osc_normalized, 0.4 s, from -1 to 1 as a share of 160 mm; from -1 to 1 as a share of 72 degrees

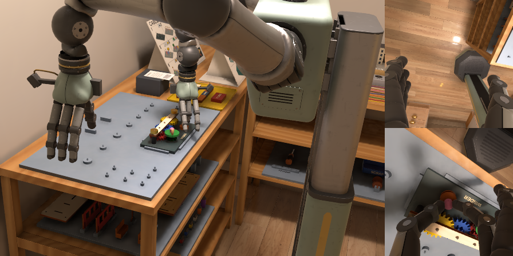R 368 -329 64, -2 4 -100, -48 88 4, 10, tips 0 -15 145, 23 78 145, 0 12 146, -23 86 142. L 447 392 326, 0 0 -100, 0 -100 0, 126, tips 0 76 145, 23 -74 147, 0 -74 147, -23 -74 147. Base. Camera 48 1259 806, 16 -89 -43, -98 -21 6

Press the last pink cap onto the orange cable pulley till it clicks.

[0.002, -0.002, -0.049, 0.000, 0.000, 0.000, 1.00, 0.000, 0.000, 0.000, 0.000, 0.000, 0.000, 0.000, 0.000, 0.000, 0.000, 0.000, 0.000, 0.000, 0.000, 0.000, 0.000, 0.000, 0.000, -1.00, 0.000, 0.000, 0.000, 0.000, 0.000, 0.000, 0.000, 0.000, 0.000, 0.000, 0.000, 0.000, 0.000, 0.000, 0.000]
